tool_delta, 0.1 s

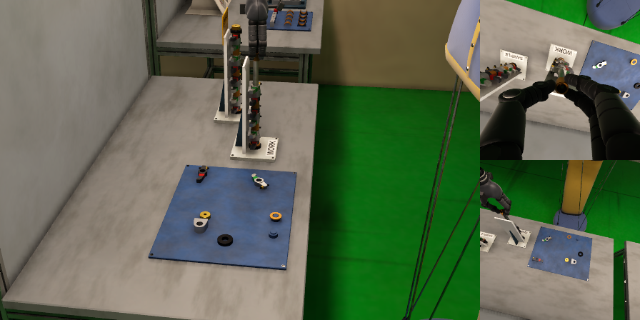R 48 677 1819, 0 100 0, 7 0 -100, 14, tips 0 -19 176, 15 17 178, -15 18 178. Base. Camera 1022, 0 51 86, 100 0 0

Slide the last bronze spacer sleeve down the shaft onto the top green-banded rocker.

R500499508500500500487t500506498i500496499m500495499 B500500500
